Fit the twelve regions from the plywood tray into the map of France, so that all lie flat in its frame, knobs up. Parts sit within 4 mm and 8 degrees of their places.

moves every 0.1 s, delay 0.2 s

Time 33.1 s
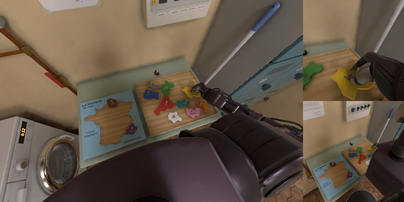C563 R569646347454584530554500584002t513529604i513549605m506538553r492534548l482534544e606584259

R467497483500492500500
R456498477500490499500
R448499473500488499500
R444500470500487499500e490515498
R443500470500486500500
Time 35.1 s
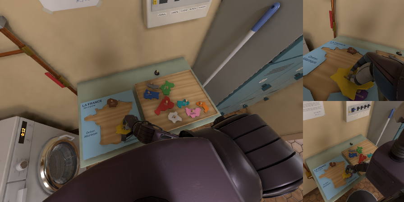C563 R463644287450585485471499596002t513529604i513549605m506538553r491535547l482535543e555620255

R482513489500496500500
R491512495500498500500
R496509498
R498506500499499501500
R499503500
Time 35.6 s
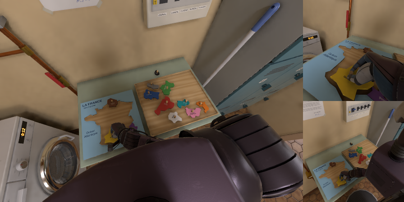C563 R452650280452585481462499592002t513529604i513549605m506538553r491535547l482535543e549621254

R500501500500500500500
hold
R499500500
hold
hold
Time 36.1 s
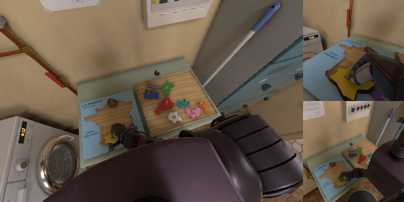C563 R452651280451585480461499592002t513529604i513549605m506538553r491535547l482535543e549621254

R499502500501500500500
R500504499502500501500
R500506499
R500506499
R501504499
R502503498
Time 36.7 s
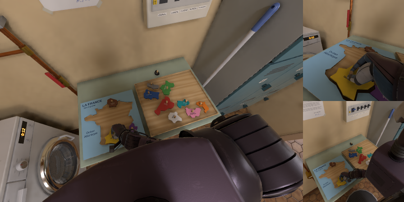C563 R452653280450585482461497592002t513529604i513549605m506538553r491535547l482535543e549621253

R503502498
R503501498
hold
R500501499
Re501500502
